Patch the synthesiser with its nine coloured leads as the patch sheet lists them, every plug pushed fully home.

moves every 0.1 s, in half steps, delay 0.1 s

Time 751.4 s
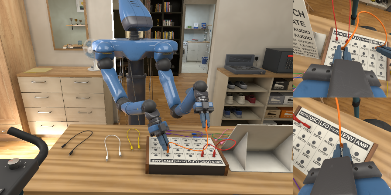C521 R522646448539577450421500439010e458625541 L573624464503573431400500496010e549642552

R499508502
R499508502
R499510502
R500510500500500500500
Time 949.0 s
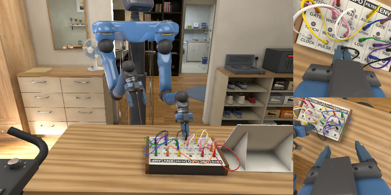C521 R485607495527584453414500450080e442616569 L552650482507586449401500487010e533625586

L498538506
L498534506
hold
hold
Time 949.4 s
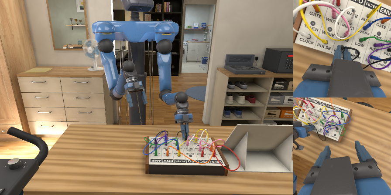C521 R485607495527584453414500450080e442616569 L552651482508585447401501487010e532625588

L498536506
L497540507
L497542507
L497544507
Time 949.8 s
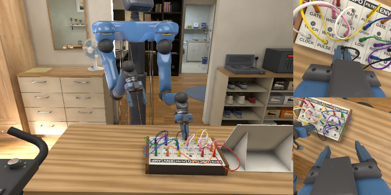C521 R485607495528584453414500450080e442616569 L552651482508584446401501487010e532625588

hold
hold
hold
L499524504
L500504500513500505511
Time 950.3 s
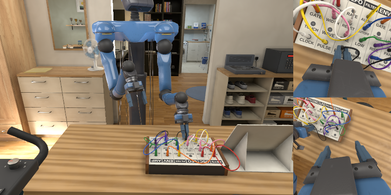C521 R485607495528584453414500450080e442616569 L552651482508584446401501486010e532625588

L500500500509500504500
hold
hold
hold
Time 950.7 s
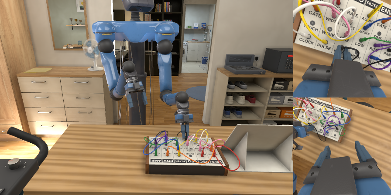C521 R485607494527584453413500450080e442616569 L552651482507586450401500486010e533625586

hold
L500498500
L499482504
L498462512
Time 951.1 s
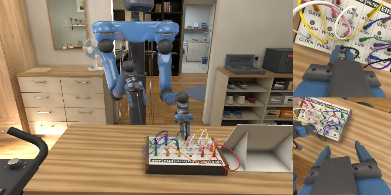C521 R485607494527584453413500450080e442616569 L552651482506587451401500487021e533625586

L496436528
L495412541500500500540
L494398549498500499540
L495396554494500498540
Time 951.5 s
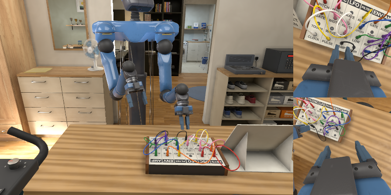C521 R485607494527584453414500450080e442616569 L551637488506586450401500486021e533625586

L498398551490500498540
L501404543486500497540
L502426533486500497533
L502452522491500496500
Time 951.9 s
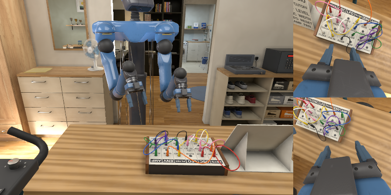C521 R485607494527584453414500450080e442616569 L550615498508582444401500486061e533624585

L500476511496500499500
L499492502
hold
hold
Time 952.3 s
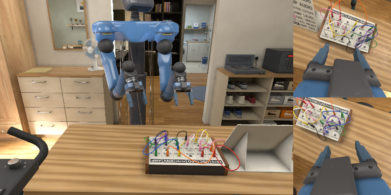C521 R485607494527584453414500450080e442616569 L550608501509580440401501487080e534624585

hold
hold
hold
hold
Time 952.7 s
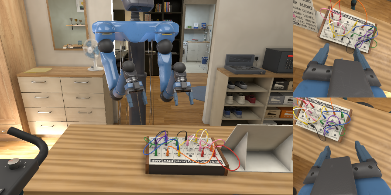C521 R485607494527584453414500450080e442616569 L551608501509580440401501486080e534624584

hold
hold
hold
hold
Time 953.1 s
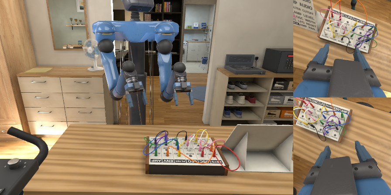C521 R485607494527584453414500450080e442616569 L551608501509580440401501486080e534624584

done
